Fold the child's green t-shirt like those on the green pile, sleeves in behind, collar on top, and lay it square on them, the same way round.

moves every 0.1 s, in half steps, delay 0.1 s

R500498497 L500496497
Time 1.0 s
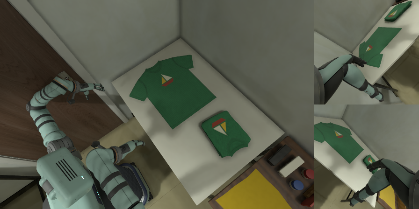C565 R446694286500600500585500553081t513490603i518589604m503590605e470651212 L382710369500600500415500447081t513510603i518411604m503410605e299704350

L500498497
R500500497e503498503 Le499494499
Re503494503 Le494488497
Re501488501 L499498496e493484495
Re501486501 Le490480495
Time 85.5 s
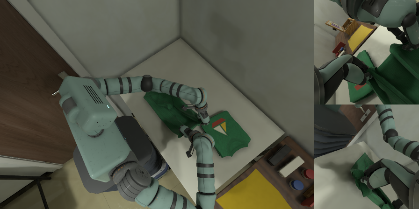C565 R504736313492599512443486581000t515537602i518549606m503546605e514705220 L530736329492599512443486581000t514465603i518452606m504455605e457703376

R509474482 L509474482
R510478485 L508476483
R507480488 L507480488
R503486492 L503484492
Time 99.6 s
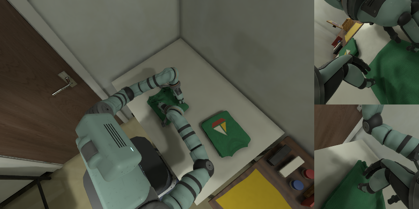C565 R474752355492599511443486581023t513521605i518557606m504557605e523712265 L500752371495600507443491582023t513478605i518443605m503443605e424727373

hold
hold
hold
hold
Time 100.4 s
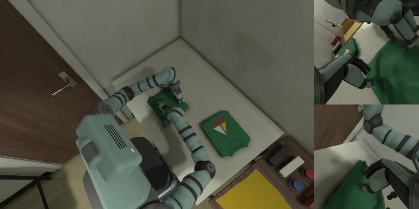C565 R476752352492599513443485581029t513519605i518561606m504561605e525713262 L498752373493599509443489582023t513478605i518443605m503443605e422726375

R511494476502502497500 L477496523506500505500
R513494477504500498500 L476496522508500506500
R516494477504500498500 L474498520508500506500
R516494477502500497500 L472498516506500505500
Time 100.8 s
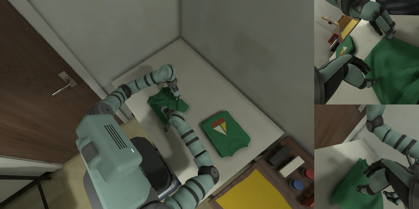C565 R479751348494599516443484581035t512516605i518563606m504563605e528713257 L493752379490598514444483581023t513478605i518443605m503443605e418724377

R514494478504500495500 L469498511506500502500e479502501
R514494478505502497500 L464500504
R515496481505502497500 L458504498
R514496485505500497500 L458506495
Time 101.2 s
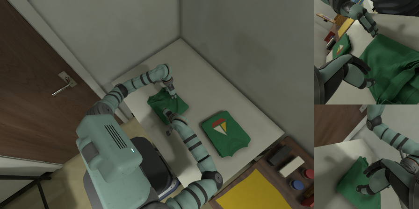C565 R483750344497598519444483581035t512516605i518563606m504563605e531714251 L485753382489598517444479580023t513478605i518443605m503443605e411724378

R517496488505500497500 L468508495
R522498492505500494500 L481510498
R527498495506502492500 L490514500
R530498501508502493500 L496516499
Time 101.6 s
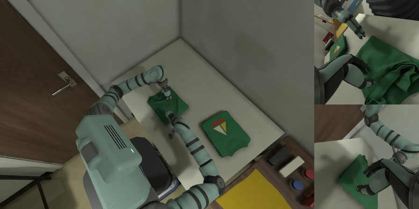C565 R488750342502597523443482580035t512516605i518563606m504563605e533714248 L479755381489598517444479580023t513478605i518443605m503443605e406726376

R532498505508500493500 L498516499
R533496506508500493500 L497516500
R532496507508500493500 L497516498e505514487
R528498509508502493500 L498512499
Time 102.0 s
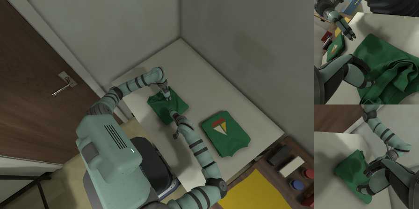C565 R495750344506596529443480579035t512516605i518563606m504563605e534714246 L479760382488598517444479580023t513478605i518443605m503443605e406728374

R524498511507502495500 L495506506
R521500512505500494500 L491500511
R517500514505500494500 L488498516
R515500517504500495500 L486498517
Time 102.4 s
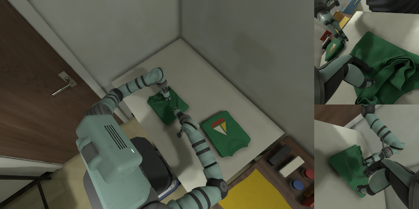C565 R501751347511594533442479579035t512516605i518563606m504563605e534713246 L477762384488598517444479580023t513478605i518443605m503443605e405728374

R512502517504498495500 L485498519
R512504517505500494500 L484496520
R509504517504500495500 L484496520
R506504518504500495500 L484498520
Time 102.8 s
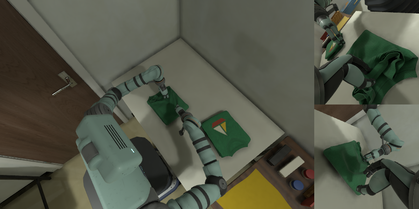C565 R504752352514592535441479578035t512516605i518563606m504563605e533713249 L474762389489598517444479580023t513478605i518443605m503443605e403727375

R505504519504500495500 L484498520e499498502
R505504517502500497500 L484496520e499500502
R503504515502500497500 L484496518e498496503
R502502514504500498500 L485496519e498494503
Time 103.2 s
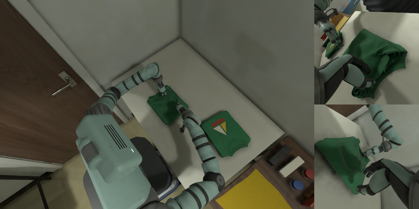C565 R505754356517591537440479577035t512516605i518563606m504563605e531713253 L471762394488598517444479580023t513478605i518443605m503443605e401726375

L486496517
R498498499501500498500 L486496515
L486494515
R500496497 L487492513
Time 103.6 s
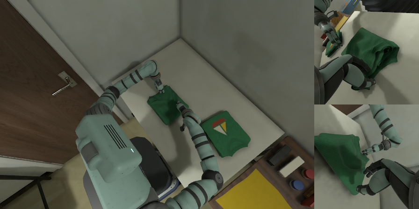C565 R506754358518591538440479577035t512516605i518563606m504563605e530713253 L468762398489598517444479580023t513478605i518443605m503443605e400725376

L489484511
L489476507
L492472501
L494472495
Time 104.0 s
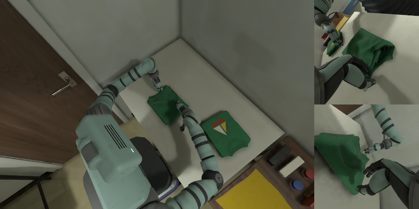C565 R506754358518591538440479577035t512516605i518563606m504563605e530713253 L465759401489598517444479580023t513478605i518443605m503443605e398723377

L497474490
L498474486
L498476486
L498478486
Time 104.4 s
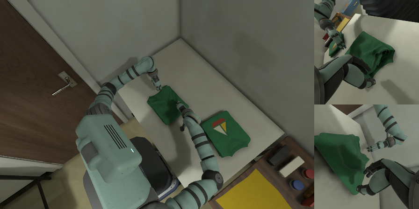C565 R506754358518591539440479577035t512516605i518563606m504563605e530713253 L465753399488598518444479580023t513478605i518443605m503443605e396719380

L500486490e503500502
Le507504501
L500496497
hold
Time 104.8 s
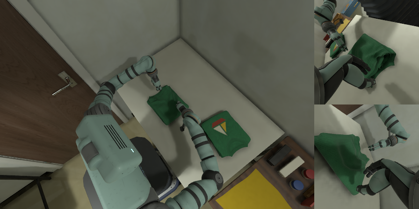C565 R506754358518591539440479577035t512516605i518563606m504563605e530713253 L465752398488598517444479580023t513478605i518443605m503443605e396719380

L499496494t500502500i500498500m500498500
L501494486501500498500t500506500i500494500m500494500
L504492475502500497500
R498498499 L507490468504500495500
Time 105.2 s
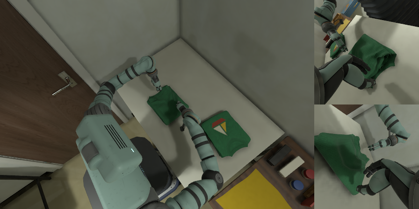C565 R506754358518591538440479577035t512516605i518563606m504563605e530713253 L465751396489598518444479580030t512482605i518439605m503439605e395719379

R500498500 L508490463505500494500
L508490461505500494500e497518485
L509492456505500494500
R500498500 L511492453503500492500
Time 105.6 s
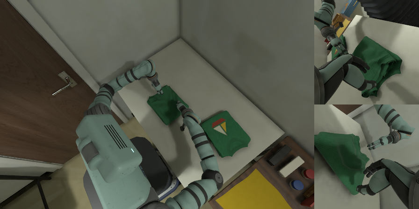C565 R506754358518591538440479577035t512516605i518563606m504563605e530713254 L467750388494597522443479579034t512484605i518437605m503437605e393723376

L511494450505500491500
L512494449506502492500
R500498500 L514494450506502492500e506524479
L517496450505500491500
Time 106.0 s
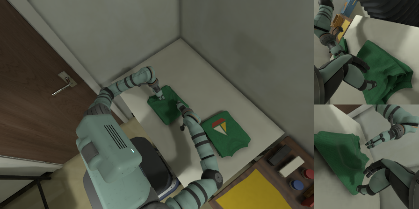C565 R506754359518591538440479577035t512516605i518563606m504563605e530713254 L470749379499597525442479579034t512484605i518437605m503437605e393725374

L518498448505500491500
R501498498 L518498448506500492500
L518500448506502492500e516524477
R500498500 L519502449505502494500e518528474
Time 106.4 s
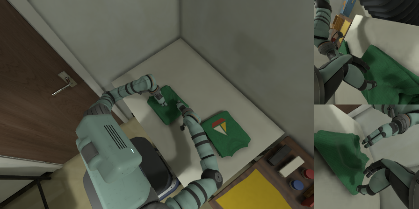C565 R506755359518591538440479577035t512516605i518563606m504563605e530713255 L475749367506595530441479578034t512484605i518437605m503437605e395732368

R500498500 L518504451505502494500
L518506451503500492500
R500498500 L519508454503500492500
L518508458505502494500
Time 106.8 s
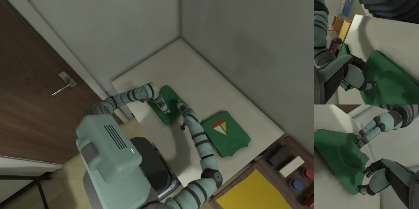C565 R506755360518591538440479577035t512516605i518563606m504563605e530713255 L479751356511594534440479577034t512484605i518437605m503437605e399737362

L516510460505502494500e516524467
L515510461505500494500e516524464
R500498500 L514508465504500495500e513518470
L513508470502502497500
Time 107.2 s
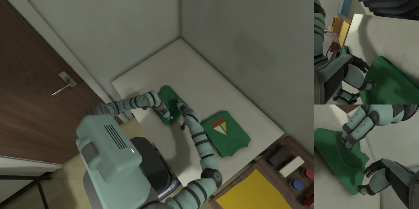C565 R507755360518591538440479577035t512516605i518563606m504563605e529713255 L483754348515592537440479577034t512484605i518437605m503437605e402742355

L510508475502502497500
L505502484
L502498494
hold
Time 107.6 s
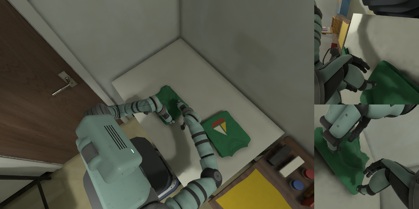C565 R507755360518591539440479577035t512516605i518563606m504563605e529713256 L485755344517591538440479577034t512484605i518437605m503437605e403743352

hold
R500504497 L500504497
R500510497 L500510497
R498514499 L498514496501500498500
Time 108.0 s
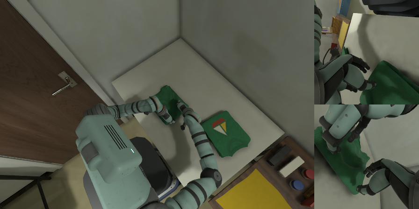C565 R507757360518591538440479577035t512516605i518563606m504563605e529713255 L485757344517591538440479577034t512484605i518437605m503437605e402743352

R498518499 L501518496
R498520496 L501520496
R498522496499500502500 L501520496e495508481
R500522497 L501520496
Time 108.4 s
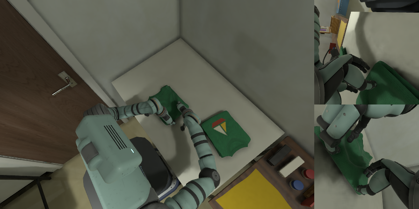C565 R507762360517591538440479577035t512516605i518563606m504563605e527715256 L486762343518591538440479577034t512484605i518437605m503437605e400745348

R500520497 L499520494
R500516497 L501516496
R500510497 L500512497500498500500
R500504497
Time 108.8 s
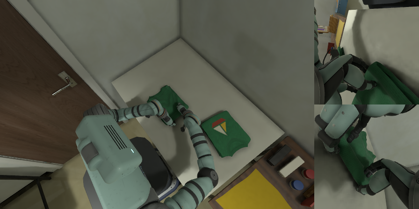C565 R507766360517591538440479577035t512516605i518563606m504563605e526716256 L486766343518591538440479577034t512484605i518437605m503437605e399746346

L500500497
Rt501502500i500499500 Lt500498500i500502500m500502500
Rt501508499i500495499m500498499 Lt501493499i500502500
R498500499t502521495i499486497m500493498 Lt501483497i500508499m500505499
Rt505538483i499474491m500486496 Lt503468488i499519495m501510497
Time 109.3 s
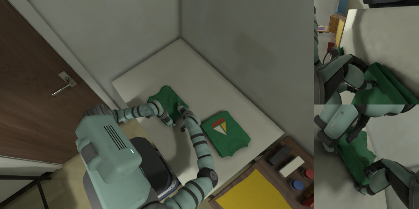C565 R507766360517591538440479577032t512518604i518563605m504562605e526717256 L486766343518591538439479577031t513482605i518439605m503438605e399746345

Rt505536481i499474490m500486496 Lt504465484i499523492m501513496
Rt503522488i500481492m500490497 Lt503480491i500514495m500509497
Rt503520490i501481493 L500498497t502491497i500508498m500504500
R501500498t503517492i501484494m500493498 Lt501497500i500505500m500502501
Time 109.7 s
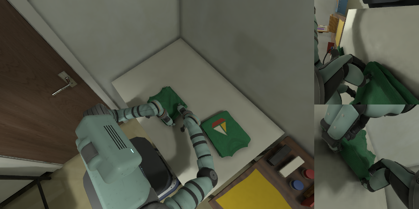C565 R506767360517591538440479577004t514536600i517553603m504553603e526717256 L486766343517591538439479577003t513464600i517449603m504447603e399746345

Rt502520489i499482493m500491497 Lt502491497i500508498m500504499
Rt501517493i500484495m500492498 L500500500t501493498i500507498m500504499
Rt502517492 Li500508498m500505499
Rt502522488i499480492m501490496 Lt502490497i500509497
Rt503526485i498476490m501488495 Lt502485493i499513495m500508497
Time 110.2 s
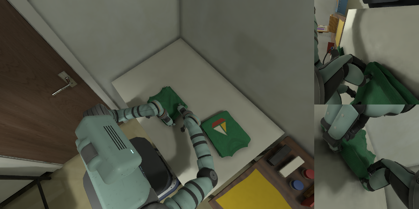C565 R507766360517591538440479577004t515536601i518552605m503552605e526717256 L486766343518591538439479577004t513465601i518449605m504447605e399746345

Rt504533477i497472485m500485493 Lt505471482i499523488m500513494
R500504497t505537472i496469482m500483492 L498502499t507463471i499530482m501517491
Rt506539467i497466479m501482490 Lt508461468i499532480m501518491
Rt507540466i498466478m501481490 Lt508461466i499533479m500518490
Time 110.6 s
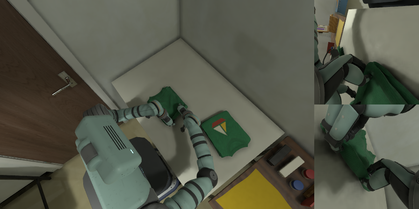C565 R506766360517591538440479577003t514536601i518552605m504551605e526717256 L486766343518591539439479577002t513463601i517449604m507449604e399746345

Ri498465478 Lt508461466
Lt508460466m499519490
Rt507540465i498464477m499480489 L500502500i498534478
hold
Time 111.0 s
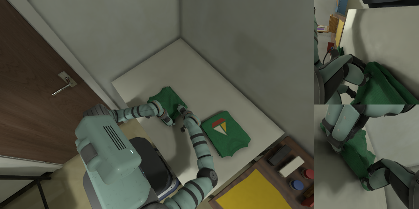C565 R506766360517591538440479577002t515537601i518552605m506551605e526717256 L486766343518591538439479577001t513463601i517449605m504449605e399746345

Lt509460465m500520489
hold
hold
hold
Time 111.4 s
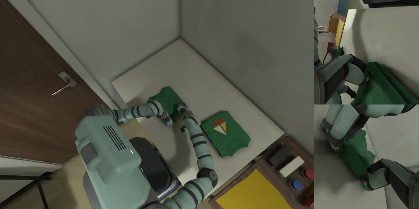C565 R506766360517591538440479577002t515537601i518552605m504551605e526717256 L486766343518591538439479577001t513463601i518449605m503449605e399746345

hold
R502494497498500499500 L502494497498500499500
R505484494 L505482494
R506474492498500499500 L506474492498500499500i498535477
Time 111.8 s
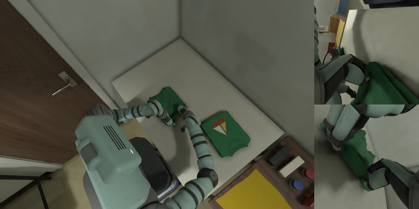C565 R507765359517591538440479577002t515537602i518552605m504551605e527716255 L486765342518591538439480577001t513463601i518449605m502450605e400746346

R505466491497500498500m500480489 L506468489
R506464489 L504466488500500497500t509459464e518500504
R507462488500502497500i498463476 L506464489498500496500e519500505
R507460488498502496500t507541464 L507460491497500498500m502519489e524496511
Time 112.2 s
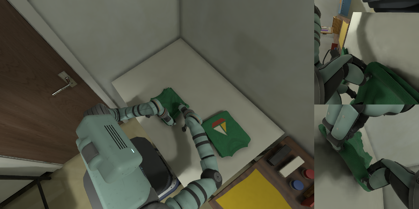C565 R508759358518591536440481578002t515536602i518552605m503550605e529714254 L488759341519591537439482577001t513463601i518449605m502451605e402745347

R507460491 L507460491
R510458490496500499500 L509458492497502498500
R512456491496502499500m501480488 L510456490
R512454491497502498500 L510454490497502498500
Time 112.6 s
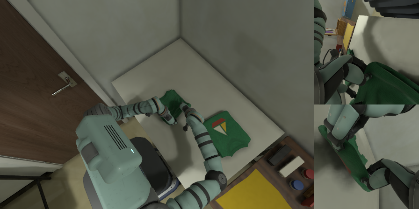C565 R511750356520592534440485578002t515537602i518552605m503550605e533709253 L490750339521591534440485578001t514463601i518449605m503450605e407744351

R513452490497502498500 L512452491497502498500e536488523
R515450491497502498500 L513452493497502498500
R516450492497502498500 L515452494495502496500
R516450492497502498500 L515450494495502496500
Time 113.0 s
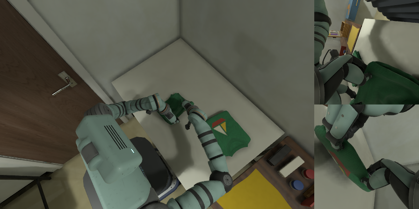C565 R514740354523592531441488580002t515536602i518552605m504550605e537702253 L493740338523592532440488579001t514463601i518449605m503450605e415741357

R518450494495502496500 L515450494497502498500e541476529
R518450494495502496500 L517450495497502498500e541476525
R519450492497502498500 L518450494497502498500e540472526
R519452492497502498500 L518450494497502498500e539470525
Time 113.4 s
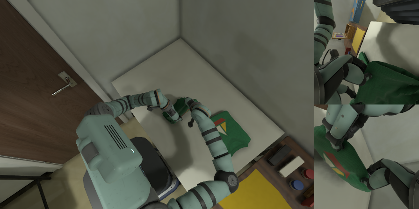C565 R519728353526593528442492581002t515536602i518552605m504550605e541692252 L498728337526592528442492581001t514463601i518449605m503450605e426733365

R521452493497502498500 L518452496497502498500e538470522
R522452494497504498500 L518452496495502496500
R521452496497504498500 L521452496495502496500
R522454497497502498500 L521454496497504498500
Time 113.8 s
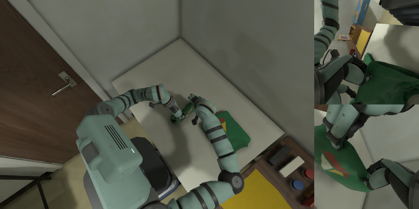C565 R524719352528593525443495582002t515536602i518552605m504550605e543687252 L501719336528593525443495582000t514463601i518449605m503450605e432728369

R524456496497502498500 L520456498
R522458494497502498500 L520458498497502498500e533474506
R522458494497502498500i498463476 L521458496497502498500e533478500
R521460496498504499500 L521460496497502498500
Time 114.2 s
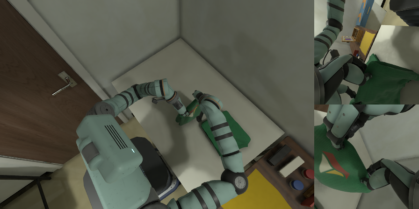C565 R530709351530593522444498583002t515536602i518551605m504550605e544678253 L507709336530593522445498583000t514463601i518449605m503450605e442719373

R522464494498504499500 L518462496498502499500
R519466495 L518466496500502497500
R519468495498504499500 L518468496500502497500
R519470495 L518470496498502499500
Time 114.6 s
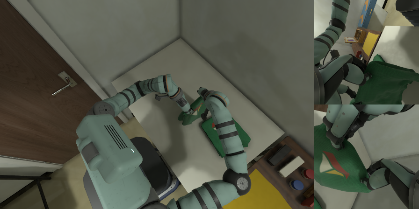C565 R535702351531593520447499585002t515536602i518551605m504550605e544673252 L512702336531593521446499584000t514463601i518449605m503450605e447713374

R517472495 L515472497498502499500
R515474494500502500500 L512474497e522486494
R514478495 L511478496500502500500
R507486498500502500500t508542463 L505486497
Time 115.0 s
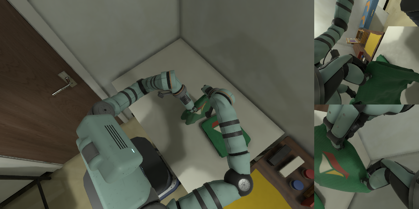C565 R538697350531593519447500585002t515536602i518551605m504550605e545671252 L515697335532593519447500585000t514463601i518449605m503450605e451710374

hold
L498496499
L498496499501500498500
hold
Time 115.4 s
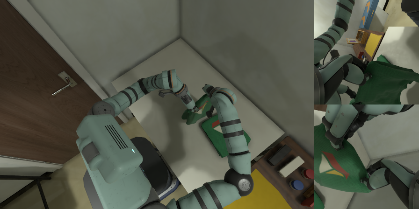C565 R539697350531593519448500585002t515536602i518551605m504550605e545670252 L516696335532593520448500585000t514463601i518449605m503450605e452708374

hold
hold
hold
hold
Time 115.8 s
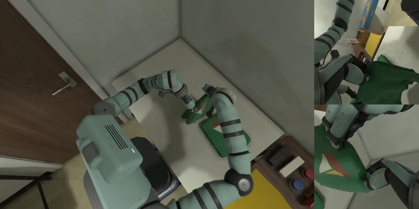C565 R539697350531593519448500585002t515536602i518551605m504550605e545670252 L516696335532593520448500585000t514463601i518449605m503450605e452708374

hold
hold
R506494489498500499500 L505496491
R514494483 L514494483498502499500
R519492479498502499500 L519492479497502498500
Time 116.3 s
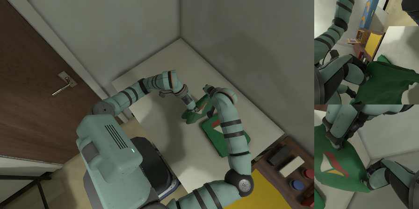C565 R540696349532593519448501585002t515536602i518551605m504549605e545670251 L517696334532593519448500585000t514463601i518449605m503450605e453708374

R521492476497502498500 L520492478497500498500
R523492474497502498500 L521492476497500498500
R523492474497502498500 L523492474497502498500e527504473
R525492471495500496500 L524492473497502498500e526506470
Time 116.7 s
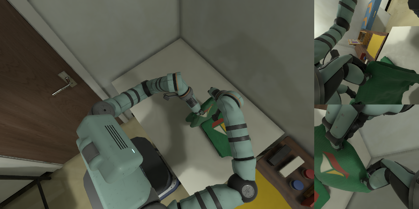C565 R546695343533593516449503586002t515536602i518551605m504549605e547669247 L523695329534593516449504586000t514463601i518449605m503450605e459708369

R526492470495500496500 L528492471497502498500
R529492469497502498500 L529492469497500498500
R530494468497502498500 L527492468495500496500
R529492467495502496500 L529492467495502496500
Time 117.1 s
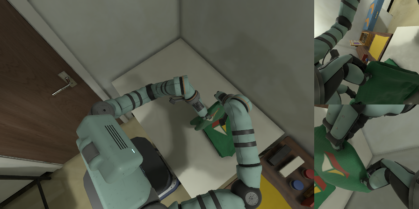C565 R553694337535593513450507586002t515536602i518551605m504549605e548668241 L530694322536593513450507586000t514463601i518449605m503450605e464708363

R529492467495502496500 L530494468495502496500e525506461
R532494466495502496500 L529494467495502496500
R533494465495502496500 L530494465495502496500e520496475
R532496462495502496500m501480489 L531496463497502495500i498536476e515488487
